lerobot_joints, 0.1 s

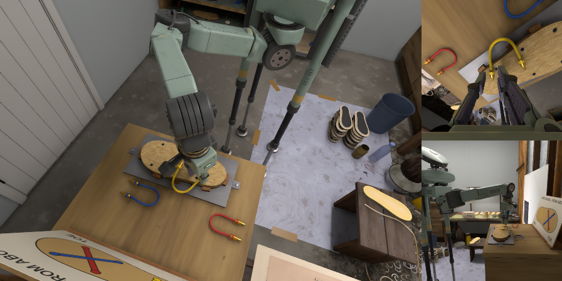R joints 47 105 -81 94 -70 100 71, 723 28 915, -8 3 -100, -35 -94 0, 24. Torso joints 586. Camera 935 167 1438, -50 -27 -82, -54 84 5
{"j1.pos": 46.8, "j2.pos": 104.5, "j3.pos": -80.5, "j4.pos": 94.3, "j5.pos": -69.7, "j6.pos": 99.7, "j7.pos": 70.9, "grip.pos": 20, "t1.pos": 585.6}

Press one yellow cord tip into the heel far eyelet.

{"j1.pos": 46.0, "j2.pos": 103.3, "j3.pos": -81.4, "j4.pos": 93.8, "j5.pos": -71.6, "j6.pos": 99.6, "j7.pos": 63.4, "grip.pos": 20, "t1.pos": 586.4}
